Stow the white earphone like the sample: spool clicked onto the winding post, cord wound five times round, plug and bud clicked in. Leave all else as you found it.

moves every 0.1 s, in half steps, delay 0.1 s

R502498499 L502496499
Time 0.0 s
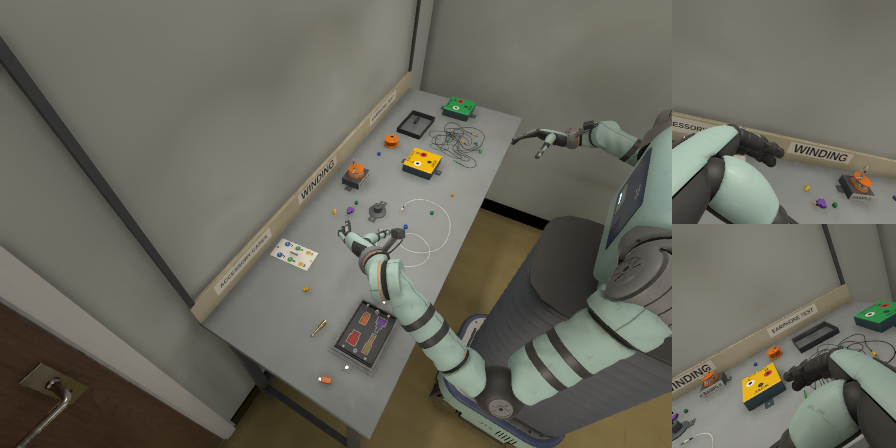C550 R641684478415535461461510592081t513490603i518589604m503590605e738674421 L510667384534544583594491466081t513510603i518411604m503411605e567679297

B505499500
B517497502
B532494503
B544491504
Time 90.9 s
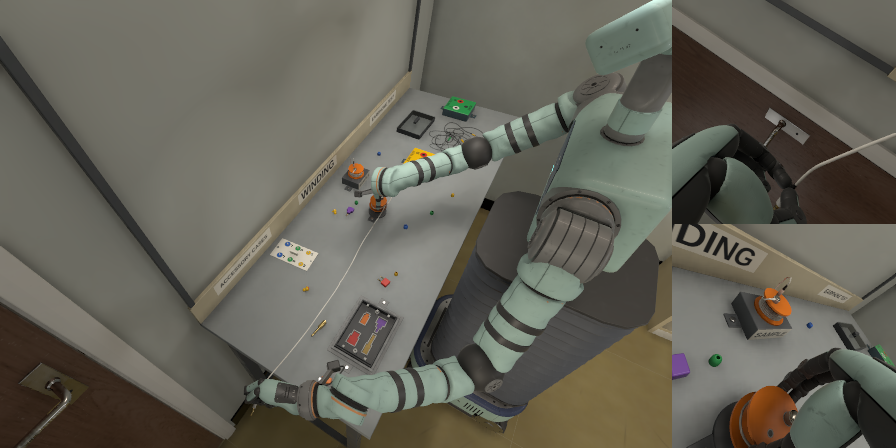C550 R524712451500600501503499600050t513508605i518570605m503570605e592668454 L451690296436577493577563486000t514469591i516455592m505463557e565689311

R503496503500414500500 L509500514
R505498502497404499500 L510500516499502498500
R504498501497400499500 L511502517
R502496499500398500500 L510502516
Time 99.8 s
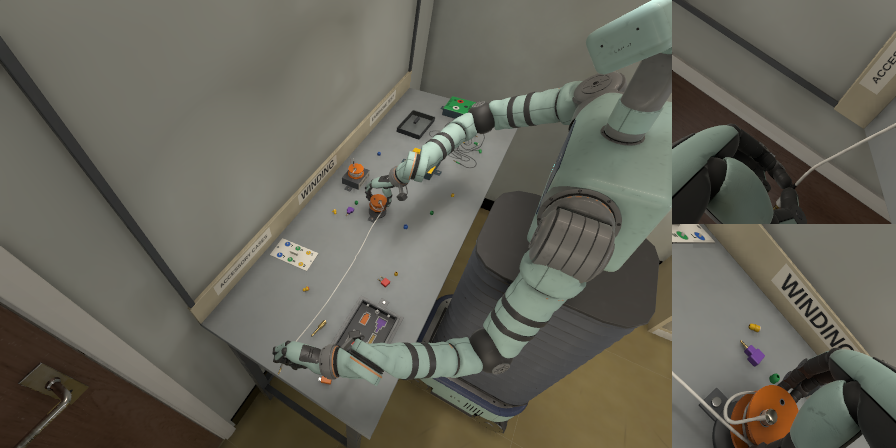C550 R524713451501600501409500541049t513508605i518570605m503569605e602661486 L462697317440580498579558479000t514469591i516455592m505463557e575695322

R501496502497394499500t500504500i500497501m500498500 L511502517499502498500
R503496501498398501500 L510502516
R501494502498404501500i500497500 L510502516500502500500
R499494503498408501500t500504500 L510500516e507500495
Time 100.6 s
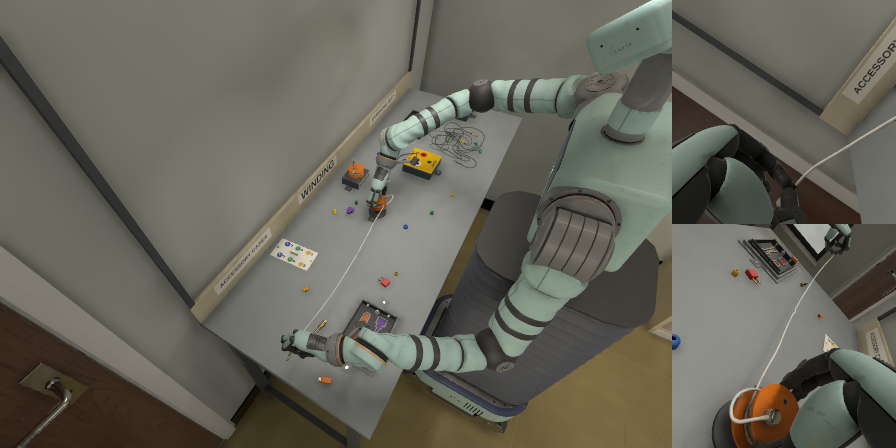C550 R524713452500600502452502413046t513509605i518568605m503568605e601648494 L465699324442582498579556477000t514469591i516455592m505463557e578696323

R501494496498418501500 L509500512
R503494497498442501500 L505498509500502500500e503498497
R503494497500472500500 Le500498494
L504496501
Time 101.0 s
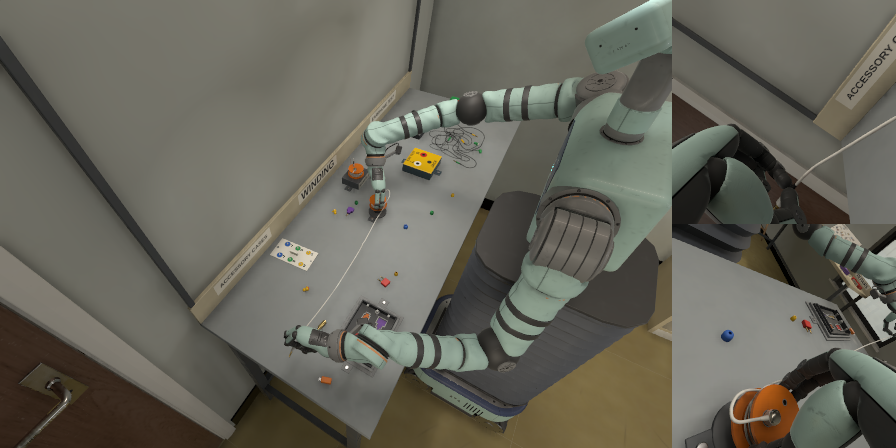C550 R524713451499600500503500400047t513508605i518568605m503567606e591649481 L466700326443582500579556475000t514469591i516455592m505463557e580696323

hold
hold
Ri500498500
Rt500502500i500499500
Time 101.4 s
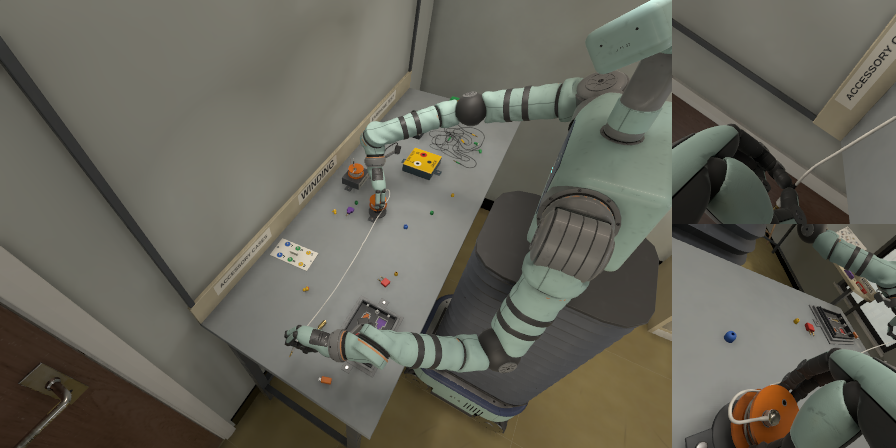C550 R524713451500600501504501400047t513508605i518568605m503567606e590649479 L467700326443582500579556475000t514469591i516455592m505463557e580696322

Rt500499500i500501500
Rm500501500
Rt500499500i500503500m500502500
Rt500498500i500503500m500504500
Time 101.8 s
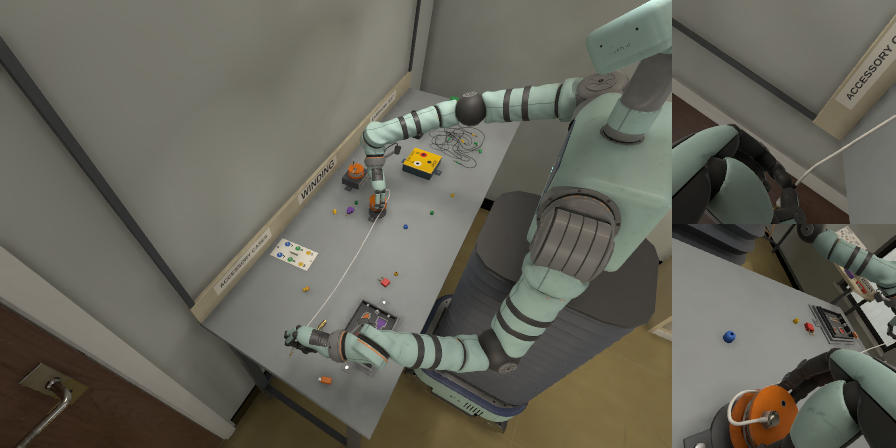C550 R524712451500600501504501400049t513506605i518568605m503567606e590649479 L467700326443582500579556475000t514469591i516455592m505463557e580696322

Rt500497500i500504500m500504500
Rt500495500i500506500m500507500
Rt500497500
Rt500499500
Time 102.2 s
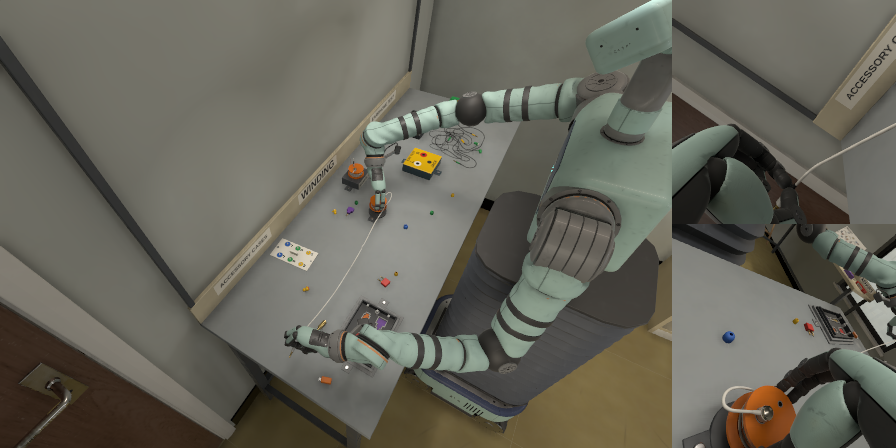C550 R524712451500600501504501400058t513503605i518574605m503573606e590649479 L467700326443582500579556475000t514469591i516455592m505463557e580696322

Rt500501500
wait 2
R503484501
R503464501
R503464501500526500500
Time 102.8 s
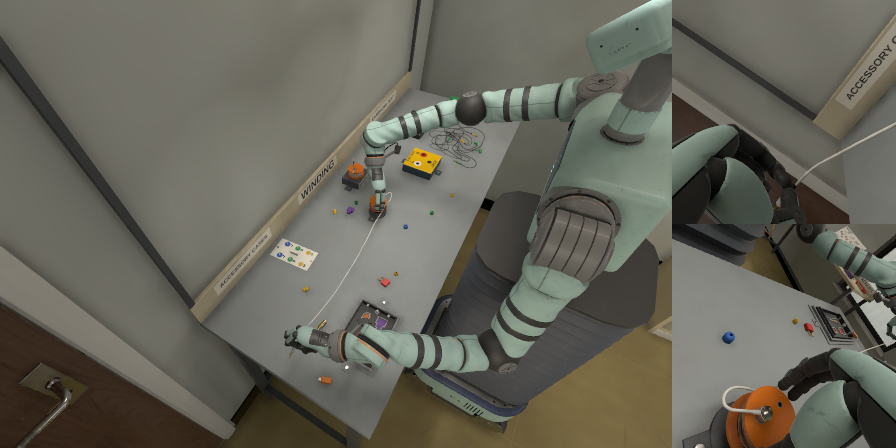C550 R524711451500600501504501400060t513503605i518576605m503576606e590648480 L467700326443582500579556475000t514469591i516455592m505463557e580696322

R503482501500566500500
R505494502498590501500
R505496502498596501500e548480563
R504496501501596502500
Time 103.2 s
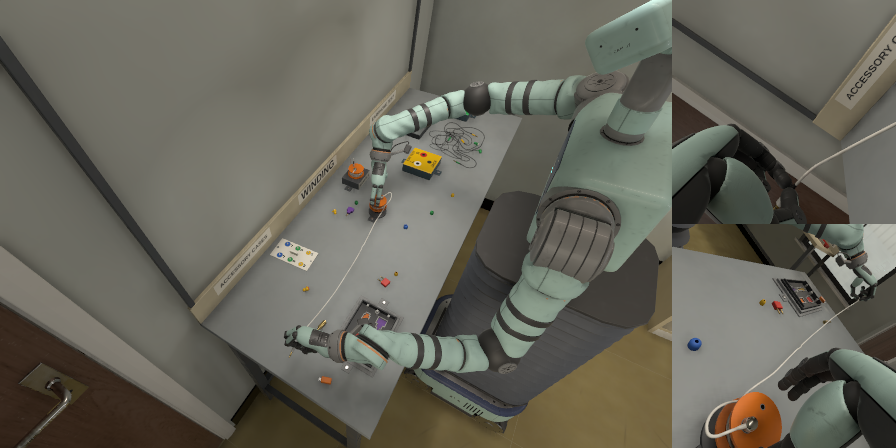C550 R524707451500600501463501407060t513503605i518576605m503576606e599647492 L467700326443582500579556475000t514469591i516455592m505463557e580696322

R504498499499594503500e518462532
R503498497496592501500e518502515
R503498497498594501500
R500496500501598502500
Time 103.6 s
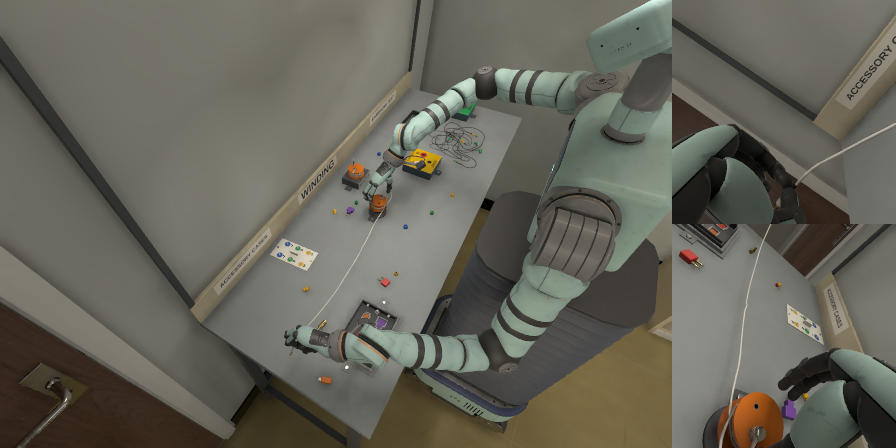C550 R525707451501600501412501453060t513503605i518576605m503576606e604641499 L467700326443582500579556475000t514469591i516455592m505463557e580696322

R499494503501598504500
R499496503501598502500
R501498502501600502500
R503498501503598501500
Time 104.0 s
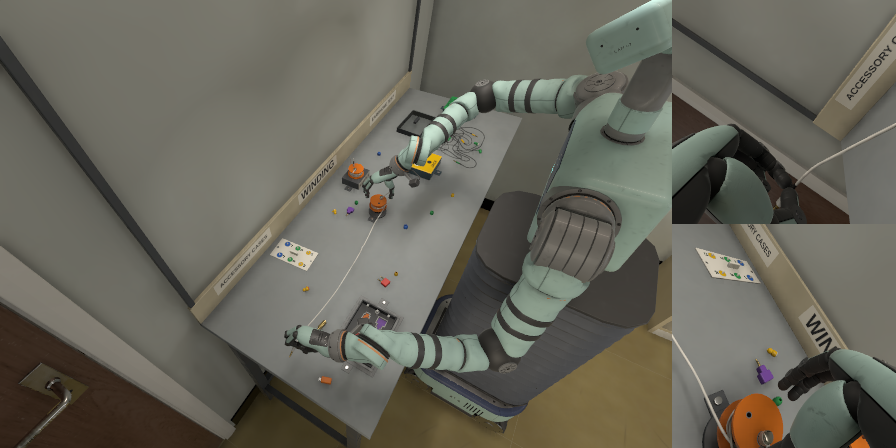C550 R524707451500600499403500524060t513503605i518576605m503576606e603650494 L467700326443582500579556475000t514469591i516455592m505463557e580696322

R503498501502598499500
R503498501502598499500
R503498501502598499500e460522412
R504498501502590499500
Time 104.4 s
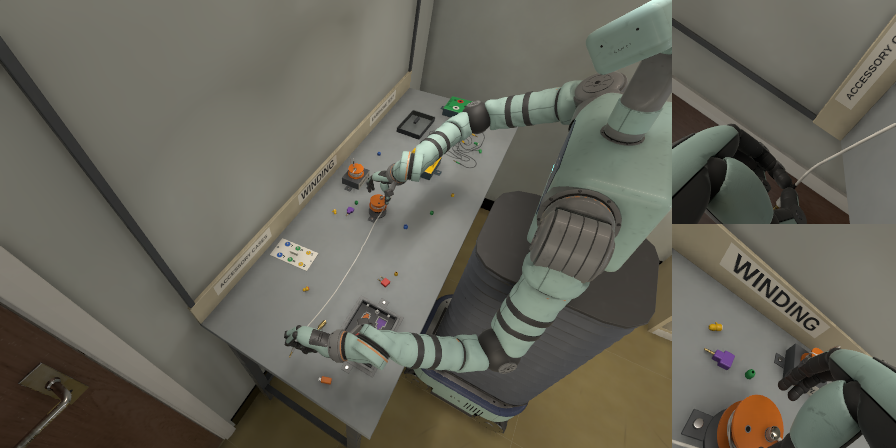C550 R524707451499600499444500583060t513503605i518576605m503576606e596658479 L467700326443582500579556475000t514469591i516455592m505463557e580696322

R502496499502572499500e478524416
R499496498502560499500e502558387
R506498500501552497500
R513506502501532496500
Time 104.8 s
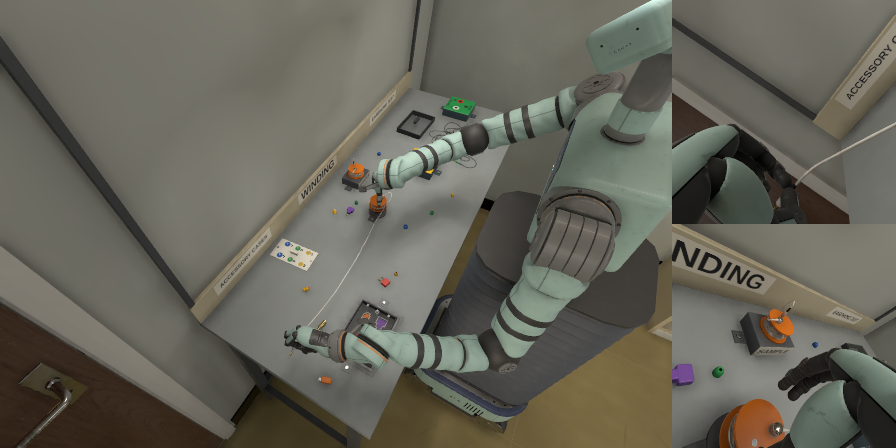C550 R523706451498600500498500600060t513503605i518576605m503576606e592666460 L467700326443582500579556475000t514469591i516455592m505463557e580696322

hold
hold
hold
hold
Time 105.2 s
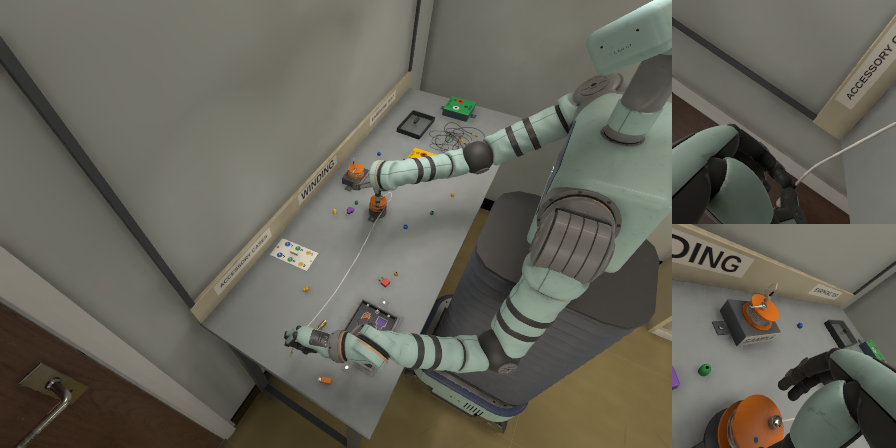C550 R524707451500600500512500599060t513503605i518576605m503576606e592669450 L467700326443582500579556475000t514469591i516455592m505463557e580697322

hold
L503498497
hold
hold
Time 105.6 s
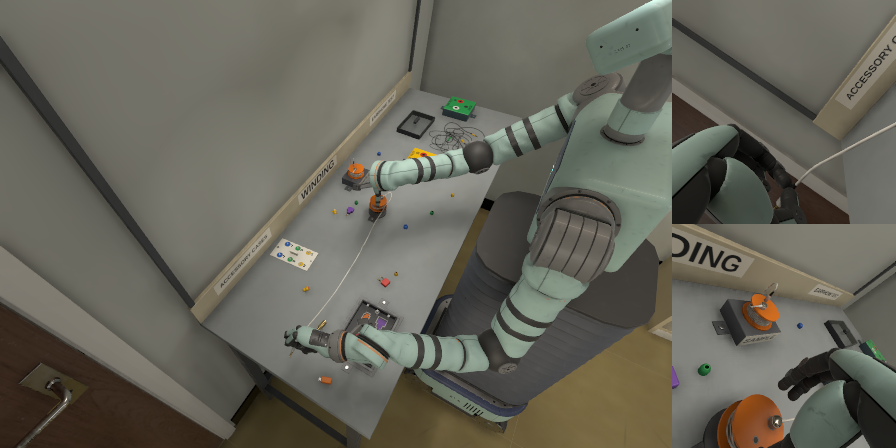C550 R524707451500600500512500599060t513503605i518576605m503576606e592669450 L467701326443582500579556475000t514469591i516455592m505463557e580696322

R504500501t500499500i500499500
R504518501t500501500
R503534501t500503500i500497500m500499500
R503524501t500500499i500499500m501500500e496490512
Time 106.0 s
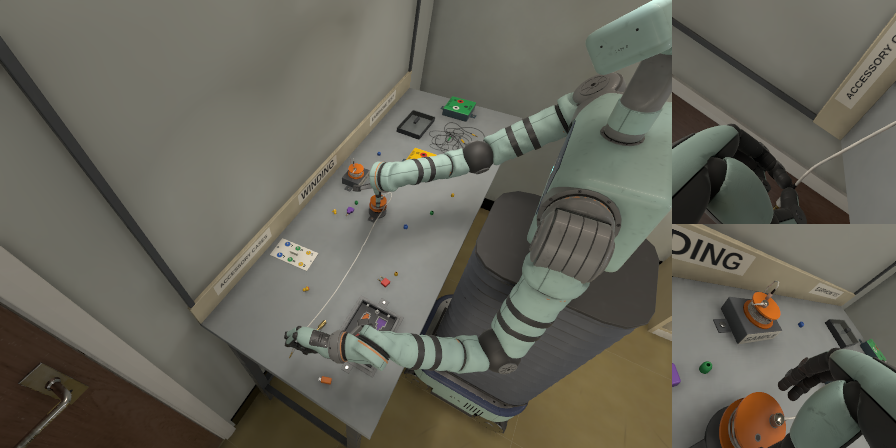C550 R524709451500600500512500599060t513503605i518575605m503576606e592669451 L467701326443582500579556475000t514469591i516455592m505463557e580696322

Rt500503500i500497500m500498500
Rt500501500i499500500
Rt500503500i500497500m500497500
Rt500504500i500495500m500495500 L503496501
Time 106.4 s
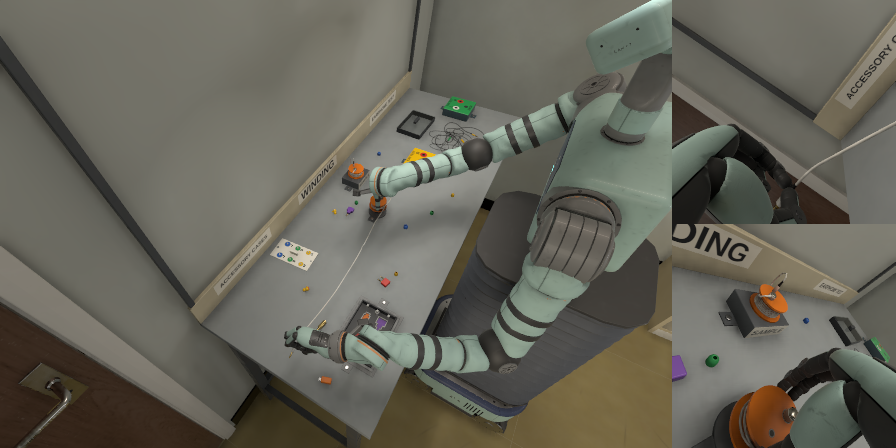C550 R524712451500600500512500599056t513505605i518573605m503575606e592668452 L467701326443582500579556475000t514469591i516455592m505463557e580696322

Rt500504500m500495500
Rt500501500i500499500m500498500
Rt500503500i500498500
hold
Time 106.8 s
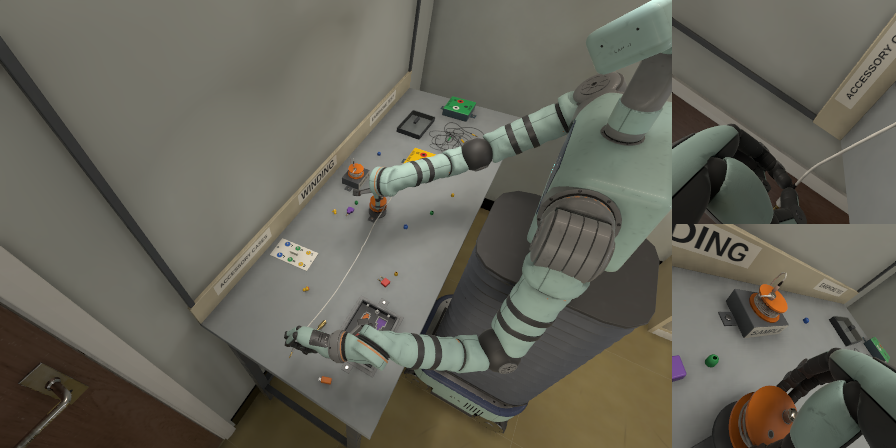C550 R524712451500600500512500599051t513508605i518571605m503571606e592668452 L467701326443582500579556475000t514469591i516455592m505463557e580696322

Rt500505500i500497500
Ri500496500m500499500
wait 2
R503498501500496500500 L503496503
R503496501500476500500e504498535 L506498506
R503496501500450500500 L507500508
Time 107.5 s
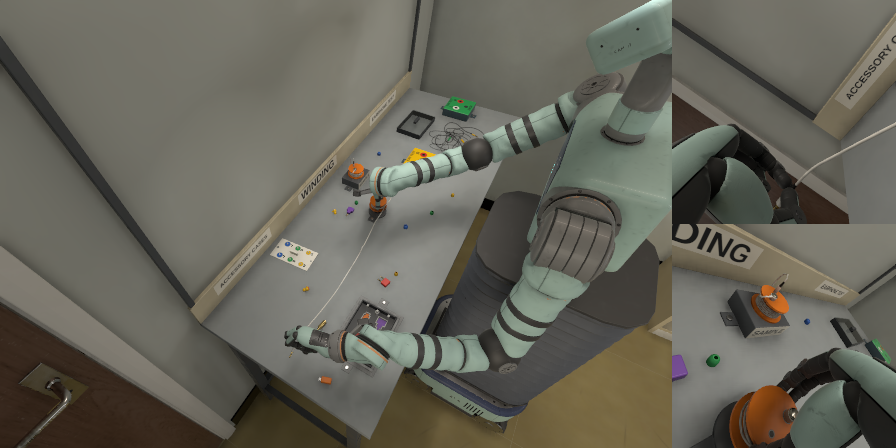C550 R524712451500600500509500600049t513508605i518570605m503571606e592668452 L467701326443582500579556475000t514469591i516455592m505463557e580696322

R505498502500428500500 L509500512499500498500e504500499
R504498501500412500500 L510498516499502498500e504498492
R503498501499404498500 L510500516e505498492
R503496501499402498500 L510500516499502498500e506500494
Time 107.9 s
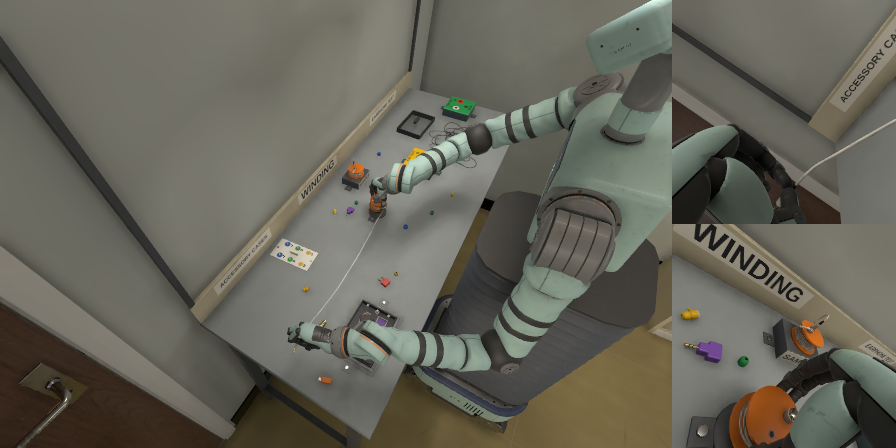C550 R524713451500600501453499588049t513508605i518570605m503571606e597668469 L468701329443582500580555474000t514469591i516455592m505463557e581697322

R503496501497402499500 L510500516e504500492
R503496501497402499500 L511502517499502498500e505498492
R501496502498402501500 L510502516e506498494
R501496502498402501500 L510500516500502500500e504498494
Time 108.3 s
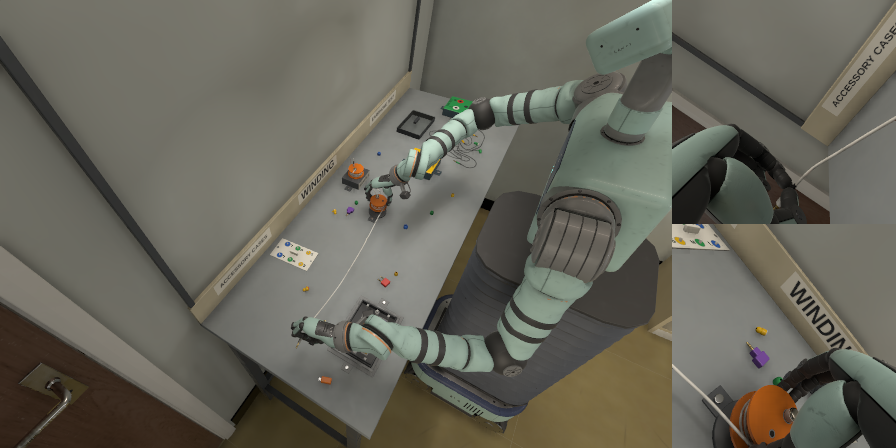C550 R524713451501600501406500534049t513508605i518570605m503571606e603659488 L470702333444583500580554473000t514469591i516455592m505463557e583696321

R502496499497400499500 L510500516500502500500
R500496500497402499500e499452526 L510500516499504498500
R499494503498404501500 L510502516
R498494505498408501500t501504500i499497500m500498500 L509502514e504500499
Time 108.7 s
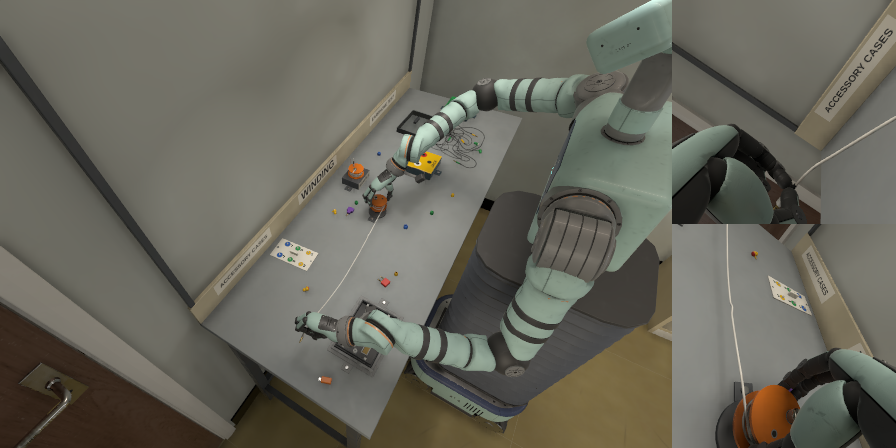C550 R525713451501600501408502461048t513509605i518569605m503570606e605649497 L472703336445584501580553471000t514469591i516455592m505463557e584696320

R497494503498408501500 L509500514500502500500e504498492
R497492499498404501500 L508500516499502498500e502498493
R499494498498402501500t500504500i500496500 L508500516499502498500
R499496498497406499500 L510500516
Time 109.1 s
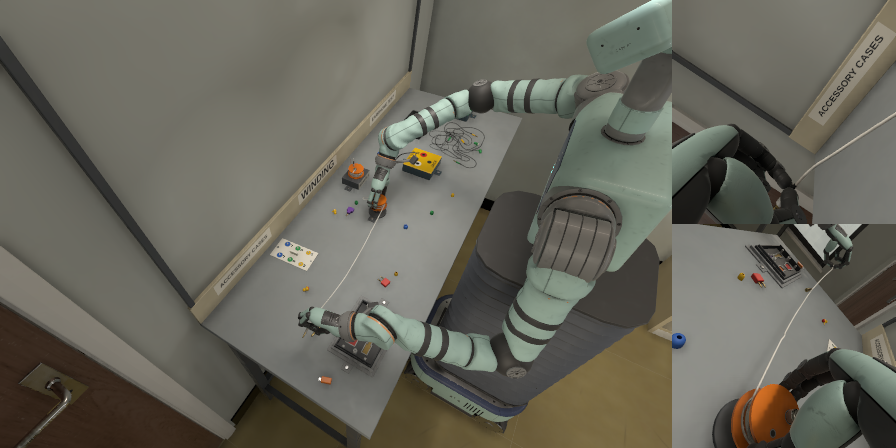C550 R524713451500600502455502411047t514509605i517569605m503569606e601648493 L473704339446584501580552470000t514469591i516455592m505463557e585696320

R501494496497438499500 L508500510
R502494495498476501500
hold
hold
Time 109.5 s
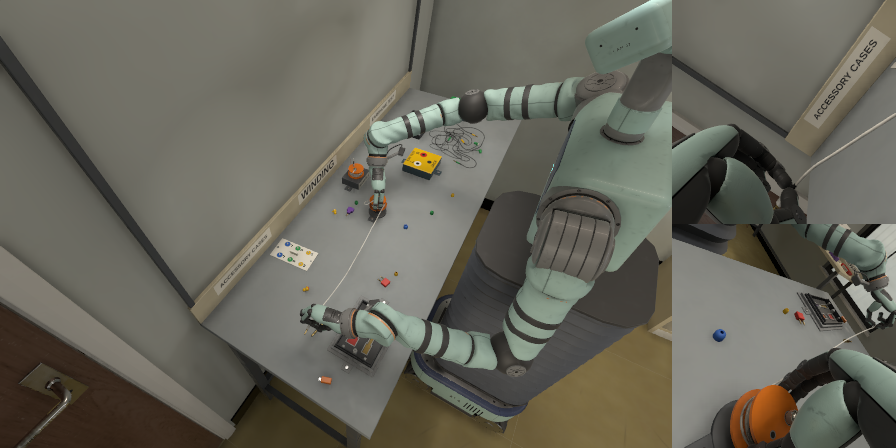C550 R524713451500600500491500400048t513508605i518568605m503569606e593649483 L474705341446584502580552470000t514469591i516455592m505463557e586697321

hold
R502496499500476500500 L503498503
R502496499500454500500t499504500i500499500 L505498507500502500500e497498492
R501496497500466500500t500501500 L504498505e498498488
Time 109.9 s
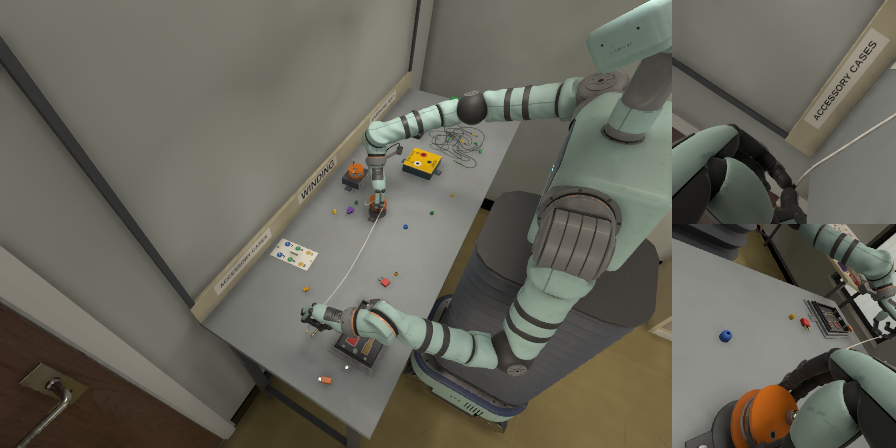C550 R524712451500600500503500400048t513508605i518568605m503569606e591649481 L475705342446584502580552470000t514469591i516455592m505463557e586697321

Rt500499500i500501500m500501500
Rt500499500i500502500m500502500
Rt500499500i500503500m500503500
Rt500498500i500503500m500503500
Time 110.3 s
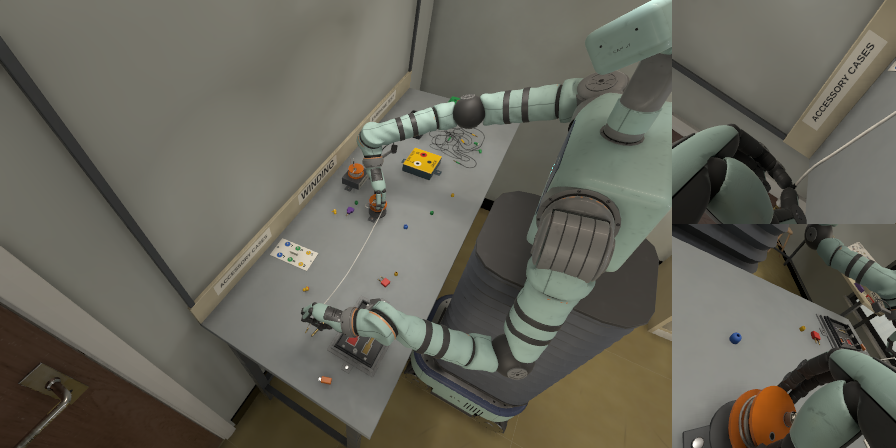C550 R524712451500600500513500401051t513506605i518569606m503570606e588648476 L475705342446584502580552469000t514469591i516455592m505463557e586696319

Rt500496500i500506500m500506500
hold
Rt500498500m500503500
hold
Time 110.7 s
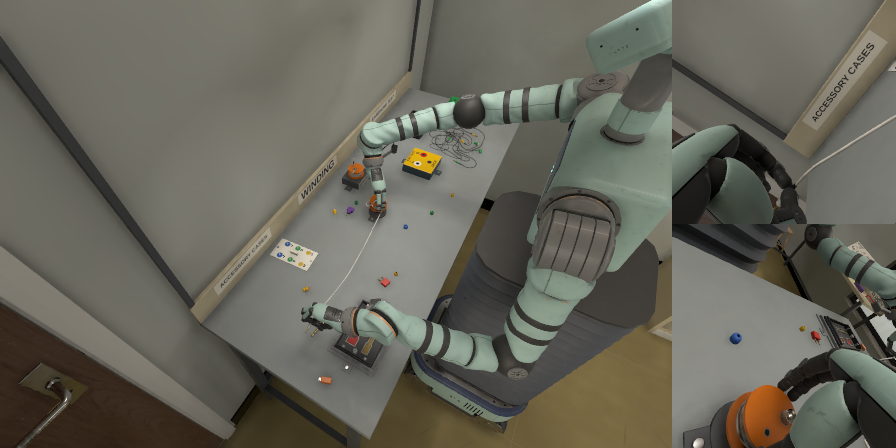C550 R524712451500600500513500401060t513503605i518575606m503576606e588648475 L475705342446584502580552469000t514469591i516455592m505463557e586696319

hold
hold
R504494501
R504476501
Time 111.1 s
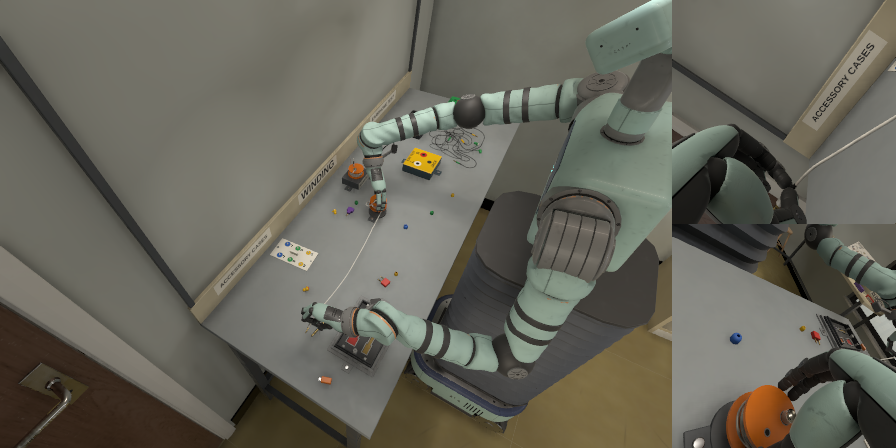C550 R524712451500600500513500401060t513503605i518575606m503576606e588648475 L475705342446584502580552469000t514469591i516455592m505463557e586696319

R503460501500506500500
R503470501500542500500
R503488501500580500500
R504496501498596501500e562496578
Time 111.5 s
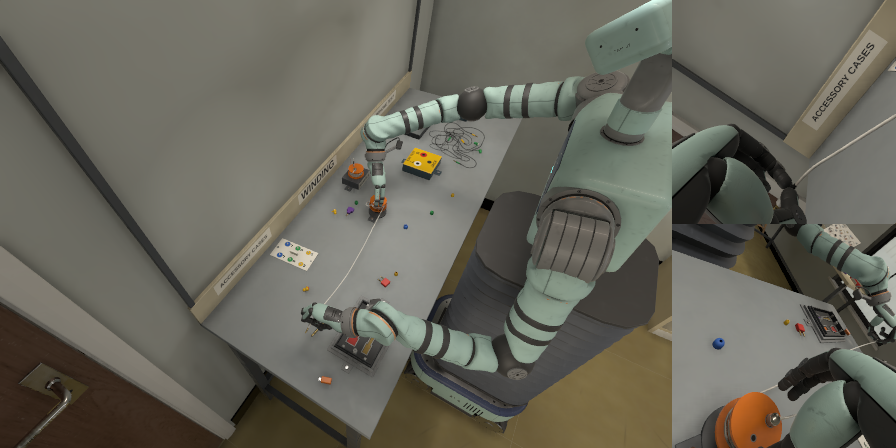C550 R524707451500600502491502400060t513503605i518575606m503576606e591647483 L475705342446584502580552469000t514469591i516455592m505463557e586696319

R504496501499600503500
R504498501499596503500
R504498499498592501500
R503498497498592501500e516498515
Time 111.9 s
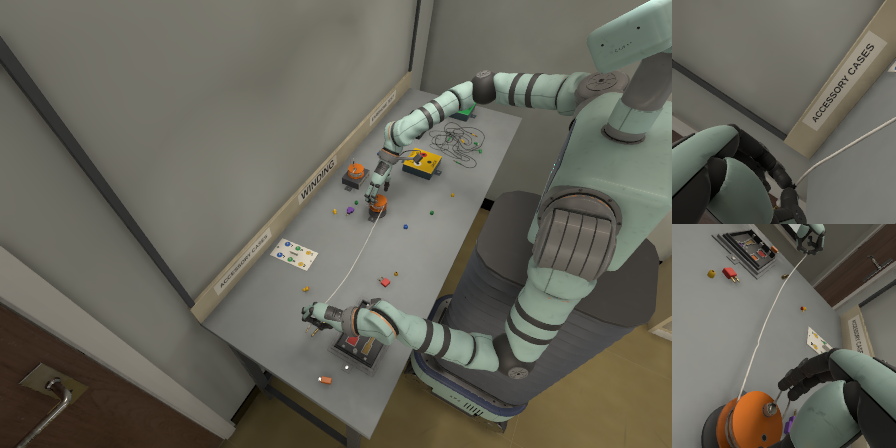C550 R524707451501600502427502432060t513503605i518575606m503576606e602643497 L475705342446584502580552469000t514469591i516455592m505463557e586696319

R503498497498592501500
R500496500499596503500
R500496500501600502500
R501496502501602502500
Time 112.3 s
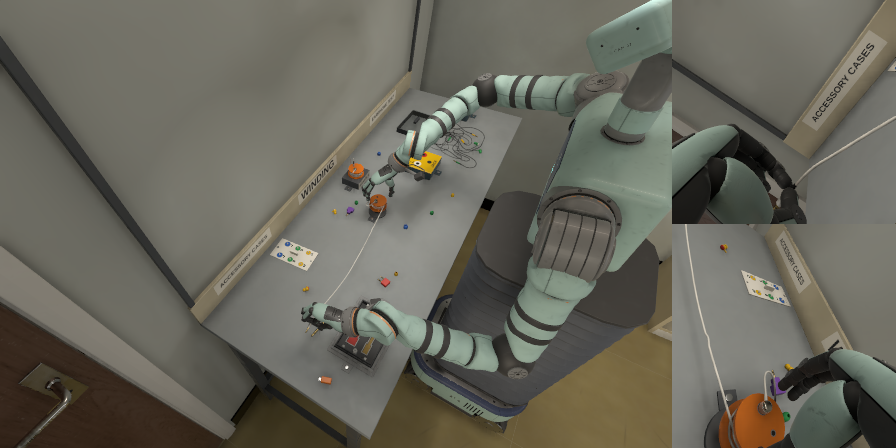C550 R524707451501600500400501495060t513503605i518575606m503576606e605646498 L475705342446584502580552469000t514469591i516455592m505463557e586696319

R501496502503602501500
R501498502503602501500
R501498502503602501500
R503498501502600499500
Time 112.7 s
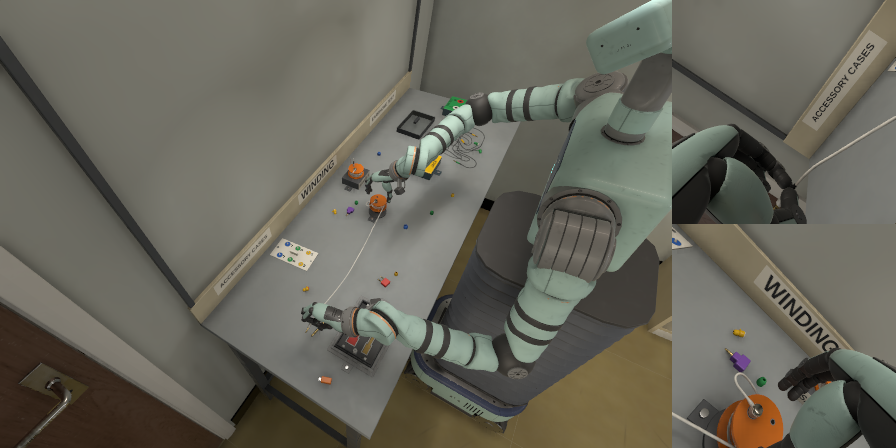C550 R524707451500600499425500566060t513503605i518575606m503576606e599655487 L475705342446584502580552469000t514469591i516455592m505463557e586696319

R504498499502600499500e461524410
R504498499504586499500
R502496499502566499500e481522424
R501496497500556500500e503556395
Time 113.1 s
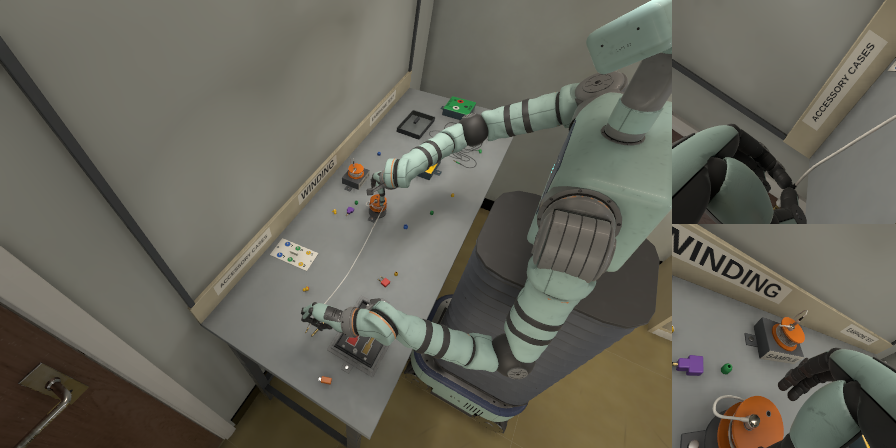C550 R524706451499600500482500598060t513503605i518575606m503576606e592660470 L475705342446584502580552469000t514469591i516455592m505463557e586696319

R504498501500550500500
R513504502501532497500
hold
hold
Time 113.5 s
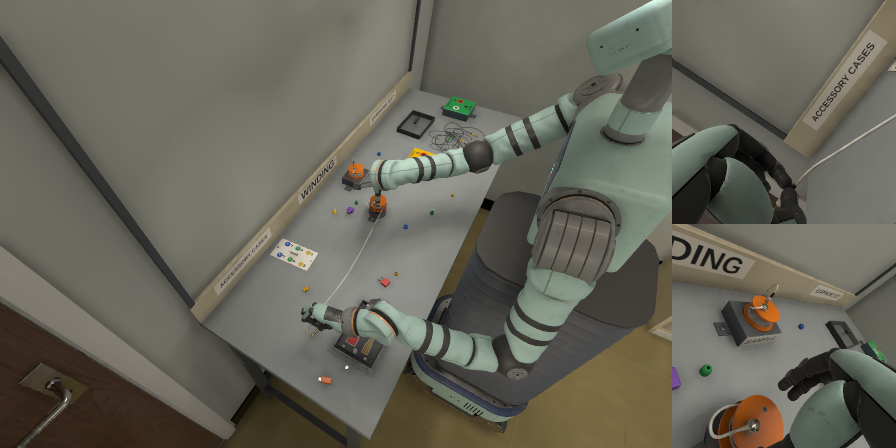C550 R524707451499600500512500599060t513503605i518576606m503576606e592669451 L475705342446584502580552469000t514469591i516455592m505463557e586696319

hold
hold
hold
R502518499m500499500
